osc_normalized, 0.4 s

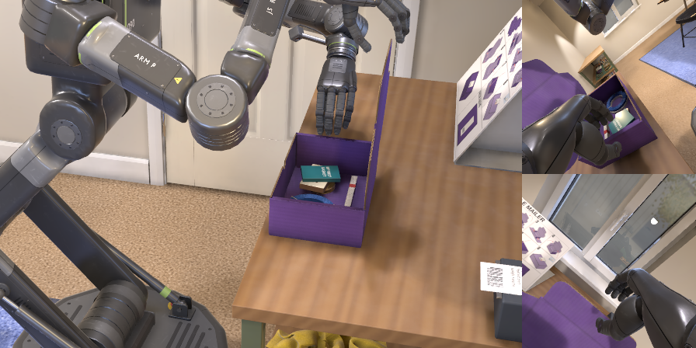R 552 -22 1107, 42 1 -91, 90 15 42, 44, tips 15 17 124, 21 77 125, 4 76 125, -12 77 122, -27 79 109. L 444 97 864, 1 -26 -97, -5 96 -26, 39, tips 15 -20 124, 21 -74 125, 4 -74 125, -13 -75 122, -28 -76 109. Base. Camera 678 -1459 1662, -20 84 -50, 97 24 2

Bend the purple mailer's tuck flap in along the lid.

[0.026, -0.002, -0.237, 0.000, 0.000, 0.000, 0.35, 0.001, 0.020, 0.000, 0.000, -0.033, 0.000, 0.000, -0.029, 0.000, 0.000, -0.039, 0.000, 0.000, -0.029, 0.000, 0.010, -0.021, -0.197, 0.000, 0.000, 0.000, 0.48, 0.001, -0.019, 0.000, 0.000, 0.039, 0.000, 0.000, 0.039, 0.000, 0.000, 0.046, 0.000, -0.001, 0.035, 0.000, 0.000, 0.000, 0.000]
